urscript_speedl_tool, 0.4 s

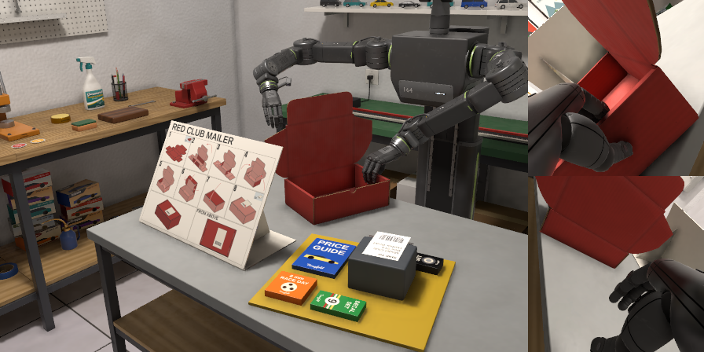R 31 483 1765, 10 99 -13, 9 -14 -99, 40, tips 13 13 104, 17 66 105, 3 65 105, -10 67 102, -23 68 92. L 298 593 1488, -28 96 -9, 91 29 29, 5, tips 14 -32 104, 17 -50 105, 4 -49 105, -10 -48 102, -23 -50 92. Base. Camera 645, -1 36 93, 100 4 0

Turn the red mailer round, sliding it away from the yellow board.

speedl(in_tool([0.000, 0.000, 0.000, 0.00, 0.00, 0.00]), a=5) # right
rq_move(128) # right
set_thumb([0.000, 0.000, 0.000]) # right
set_index([0.000, 0.000, 0.000]) # right
set_middle([0.000, 0.000, 0.000]) # right
set_ring([0.000, 0.000, 0.000]) # right
set_little([0.000, 0.000, 0.000]) # right
speedl(in_tool([0.106, -0.066, 0.021, 0.00, -0.21, -0.69]), a=5) # left
rq_move(255) # left
set_thumb([-0.001, 0.005, 0.002]) # left
set_index([0.000, 0.000, 0.000]) # left
set_middle([0.000, 0.000, 0.000]) # left
set_ring([0.000, 0.000, 0.000]) # left
set_little([0.001, 0.002, 0.001]) # left
set_base([0.000, 0.000, 0.000])
